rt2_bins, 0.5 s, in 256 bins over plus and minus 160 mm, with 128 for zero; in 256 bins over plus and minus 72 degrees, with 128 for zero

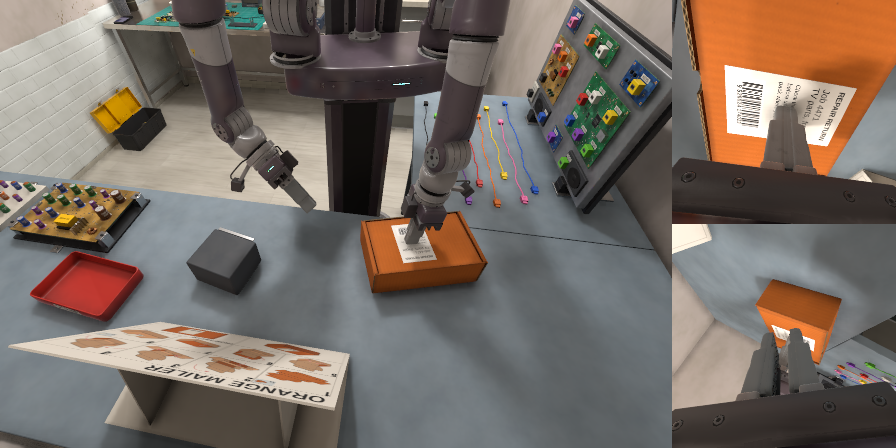R 423 -167 175, 39 63 -67, -83 -7 -55, 14. L 464 67 92, 6 -13 -99, 100 7 5, 0. Base. Camera 913 -120 659, -66 2 -75, 4 100 -2

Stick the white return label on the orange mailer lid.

0 128 125 129 126 130 127 217 98 127 132 142 134 129 255 128 128 128
